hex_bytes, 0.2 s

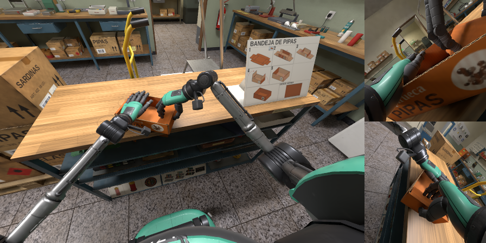R -42 389 367, -12 99 2, -98 -13 15, 36, tips 16 25 123, 21 76 125, 4 77 124, -12 79 122, -28 81 109. L -173 440 424, 6 85 52, -12 52 -84, 29, tips 56 -104 74, 27 -143 97, 4 -153 102, -18 -145 97, -40 -123 86. Base. Camera 1299, 2 75 66, 100 -3 0

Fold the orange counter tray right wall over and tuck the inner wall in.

7F87D88659A27EE803D937F17E48147F67EB8038027D47FF8007C38008007C6800800800800800800800B47800800800800800800800800800800800800800800800800800800
